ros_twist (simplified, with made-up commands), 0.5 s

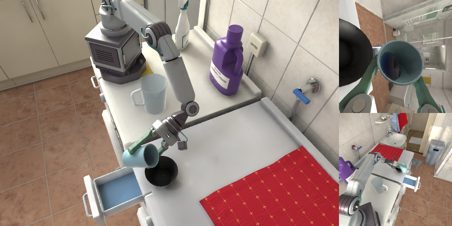R 330 -471 1013, -45 -81 -37, -56 -6 83, 66. Camera 546 -788 1687, -22 59 -78, 94 35 0

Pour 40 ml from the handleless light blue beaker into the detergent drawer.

twist: {linear: {x: -0.006, y: -0.003, z: 0.002}, angular: {x: -0.04, y: 0.19, z: 0.01}}
gripper: {position: 0.056}
